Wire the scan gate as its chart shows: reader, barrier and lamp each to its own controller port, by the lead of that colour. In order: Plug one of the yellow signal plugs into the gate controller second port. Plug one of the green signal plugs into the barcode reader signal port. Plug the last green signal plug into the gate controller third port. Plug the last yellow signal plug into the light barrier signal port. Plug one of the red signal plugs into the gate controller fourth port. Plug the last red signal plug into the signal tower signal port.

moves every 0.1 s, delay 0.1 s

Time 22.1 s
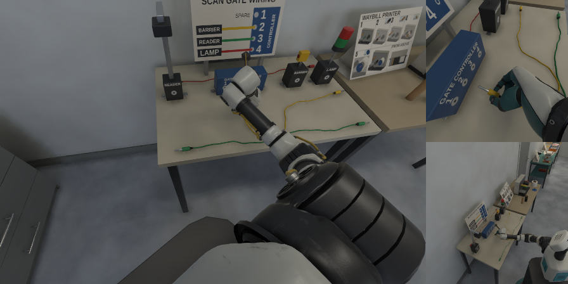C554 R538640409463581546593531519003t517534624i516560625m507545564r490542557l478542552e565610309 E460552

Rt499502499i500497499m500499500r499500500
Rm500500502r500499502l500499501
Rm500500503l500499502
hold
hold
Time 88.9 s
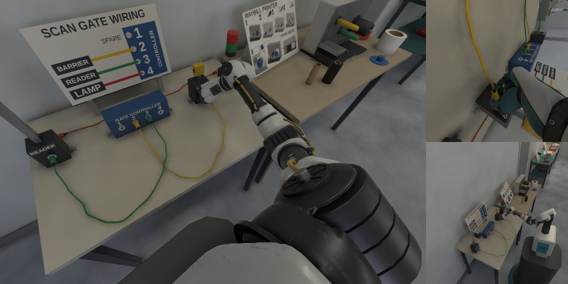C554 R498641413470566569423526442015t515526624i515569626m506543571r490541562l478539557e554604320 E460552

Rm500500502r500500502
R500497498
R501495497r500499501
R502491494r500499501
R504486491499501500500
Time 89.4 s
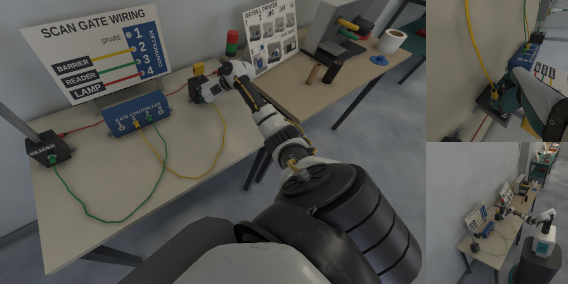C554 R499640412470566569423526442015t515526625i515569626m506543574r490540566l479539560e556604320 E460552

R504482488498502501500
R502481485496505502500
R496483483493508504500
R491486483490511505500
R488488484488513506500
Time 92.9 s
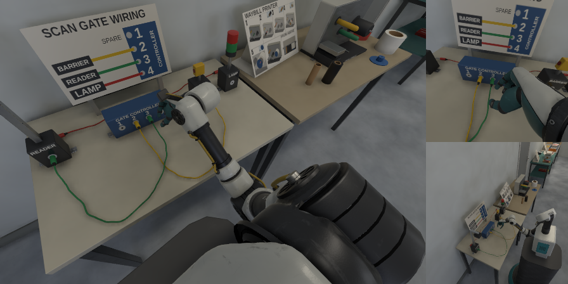C554 R460623359448584485464495593015t515526625i515569626m506543574r490540566l479539560e531628288 E460552

R494499492494507503500
R497499495497504502500
hold
R499498498500500500500
hold
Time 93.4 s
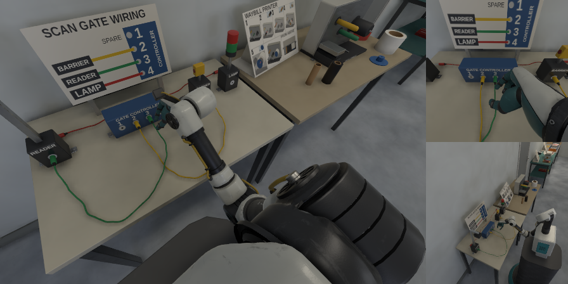C554 R458623357445582483470499595015t515526625i515569626m506543574r490540566l479539560e528629285 E460552

hold
B500500501
B503504510
B508510526
B513517544
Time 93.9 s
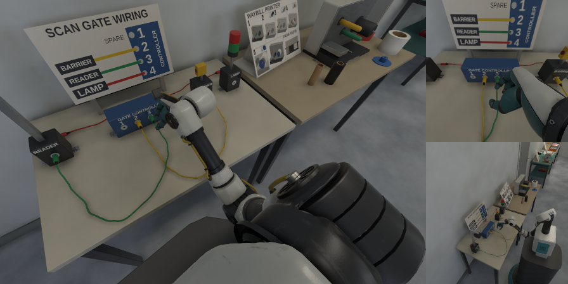C554 R457623357444581483470499595015t515526625i515569626m506543574r490540566l479539560e526629285 E460552

B517522557
R496500500 B520525564
B520526565
B517523558
B513518546
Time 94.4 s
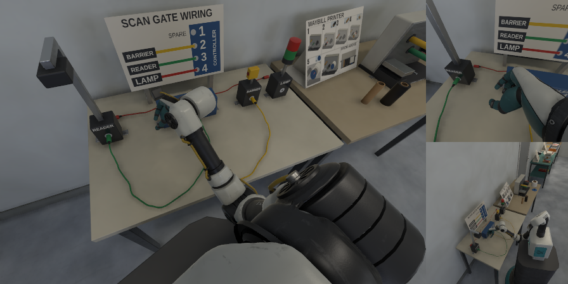C554 R458623357445582483470500595015t515526625i515569626m506543574r490540566l479539560e529629285 E460552

B508510529
hold
hold
hold
hold
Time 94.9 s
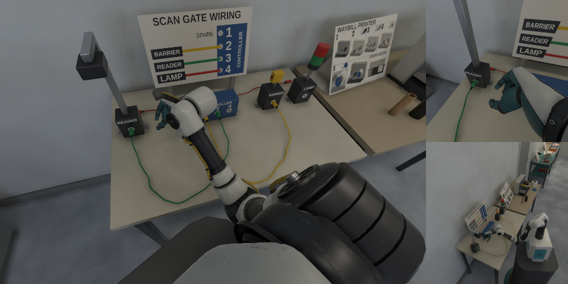C554 R458623357445582483470499595015t515526625i515569626m506543574r490540566l479539560e528629285 E460552

hold
hold
hold
hold
R497500505500499500500t500499500
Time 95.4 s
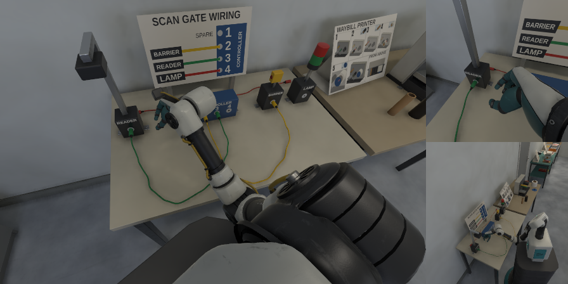C554 R458623357445582483470499595015t515526625i515569626m506543574r490540566l479539560e528629285 E460552

R492502513500498499500
R485505525501496498500
R478507534501494498500
R475510540501494499500
R474513543501496500500
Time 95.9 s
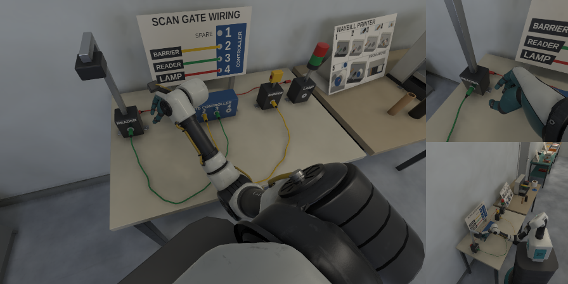C554 R450627371448583480463500593016t515525625i515569626m506543574r490540566l479539560e522624296 E460552

R476516543501498501500
R477517540500499502500
R478518533499500503500
R478517525499500504500
R479515517499500505500
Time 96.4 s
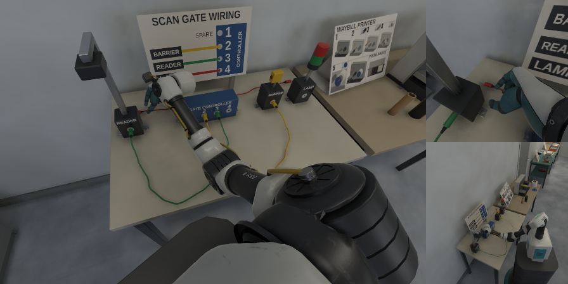C554 R438636389446581476460500592016t515525625i515569626m506543574r490540566l479539560e512613308 E460552

R481510510498500505500
R486506505498501504500
R491502502499501503500
hold
R499499499
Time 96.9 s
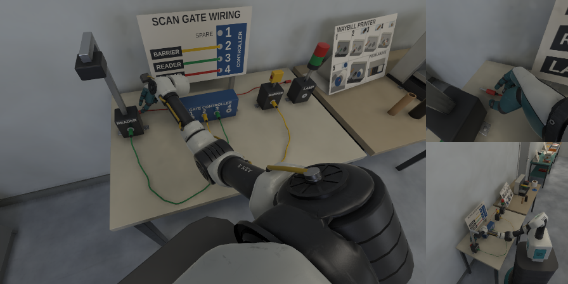C554 R432640393441576474460500592016t515525625i515569626m506543574r490540566l479539560e508609311 E460552

hold
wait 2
R498500499500501500500
R496502499500503500500
R493506501500505500500
R491510501500507500500
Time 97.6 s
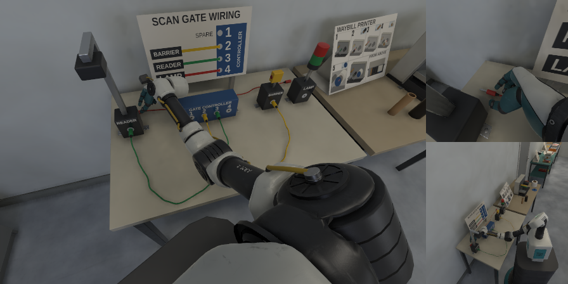C554 R431642393440576477464500593016t515525625i515569626m506543574r490540566l479539560e506609310 E460552

R489512502500507500500
R490513502501507500500
R492511502501505500500
R495511500500503499500
R497507500
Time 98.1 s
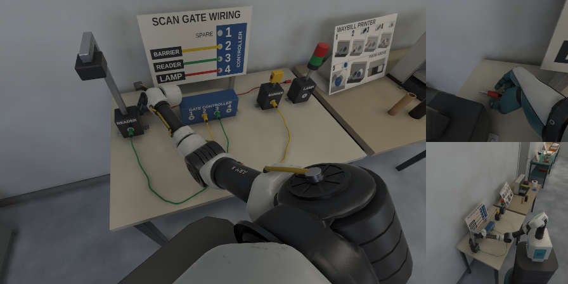C554 R426648395438576482473500596016t515525625i515569626m506543574r490540566l479539560e501608309 E460552

R498504499
R499501499
hold
hold
Rt499506500i500494500
R500499498
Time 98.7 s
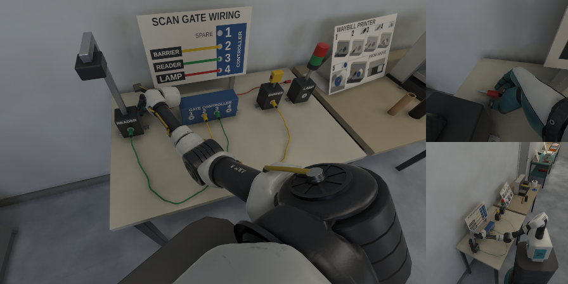C554 R426650396438577483473500596016t516525625i515568626m506543574r490540566l479539560e500607309 E460552

Rt499507500i500493500
Rt499506500i500493500
Rt499506500i501493500
Rt499506499i501493499
Rt499505498
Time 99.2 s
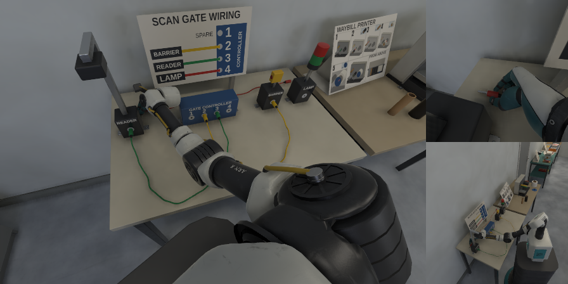C554 R426650395438577483473500596004t516532626i516560627m506543574r490540566l479539560e501607309 E460552

Rt500509497i502491497m500500498r500500498l500500498
Rt500513495i502488495m500500497r500500497
Rt500513496m500500497r500500497l501500497
Rt500512496m500500497r500500497
Rt499510497i501490497m500500497r500500497l501501497
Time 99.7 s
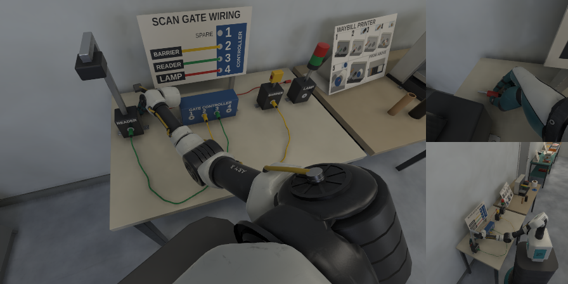C554 R426650395438577483473500596003t516533624i516559625m506543571r490540563l479539557e501607309 E460552

Rt500511497i502489497m500500497r500500497
Rt500512497m500500497r500500497l500500498
Ri502489496m500500497r500500497l500500498
Rt500511497i501490496m500500497l500500498
R500498499t500517494i502483494r499501498l500501498
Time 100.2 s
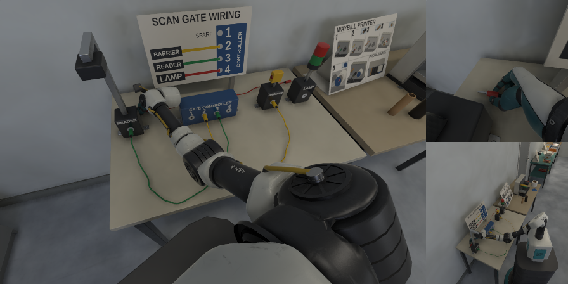C554 R426650395438577483473500596003t516533625i516559626m506544566r491540558l479540553e501607309 E460552

R500496499t501523491i504478491m500501498
R501493498m500501498l500501499
R503490498t501516495i503483494r500501499l500501499
R506487497t501510497i502489496
R509483496r500502499
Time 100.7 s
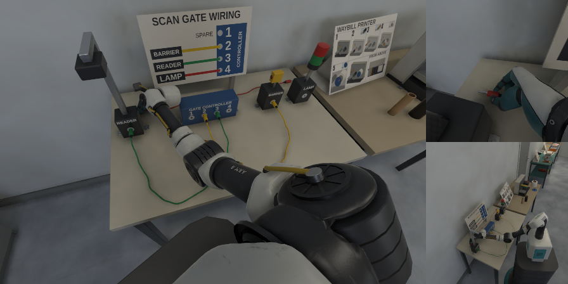C554 R427648395438577483473500596003t516534624i516559626m506545563r490541557l478541552e502609308 E460552

R512480495500501501500
R515475496500501502500
R516471496500501504500
R516465497500501505500t501512496i502488496
R516461497500502506500
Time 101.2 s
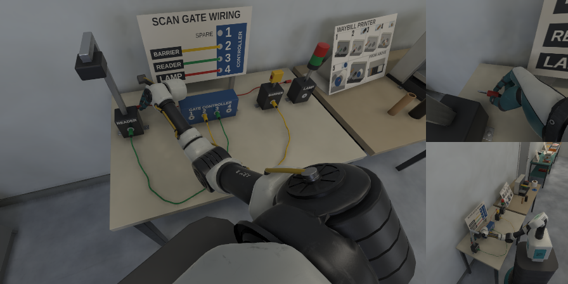C554 R433636394435574484475499597003t516533624i516559626m506545563r490543556l478542551e509614307 E460552

R514454496500503508500t501514496i502485495
R511449494499504510500t501512497i502488496
R507446492499504510500t501514496i502485495
R505443491499504510500t501512496i502488496
R503442490499504509500t501511496i502489496
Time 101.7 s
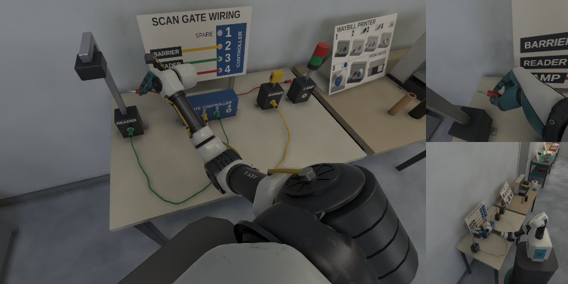C554 R439612392424564488482497598003t516534625i516559626m506545563r490543556l478542551e515615308 E460552

R502442490499503509500t501511497
R501441490500503508500
R499441491501502508500
R497441493501502507500
R495441495502502507500
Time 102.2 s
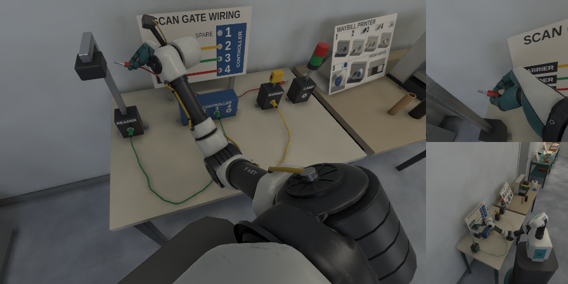C554 R439583388415552492488495599003t516533625i516559626m506545563r490543556l478542551e512611312 E460552

R493442497502501506500
R490442498503501506500
R489442499504501506500
R488442500505501506500
R488443500504501506500
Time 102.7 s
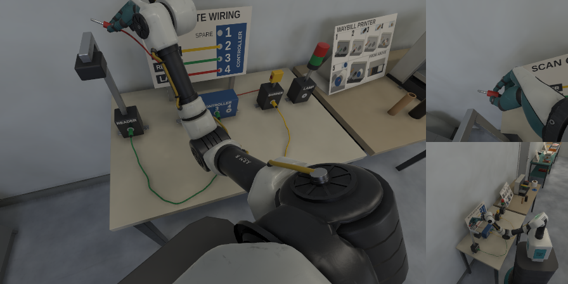C554 R435554387410543497491489599003t516533625i516559626m506545563r490543556l478542551e501598318 E460552

R488443501504501506500
R488442500504501506500
R488443500505501506500
R489442500505501506500
R489444500504501506500
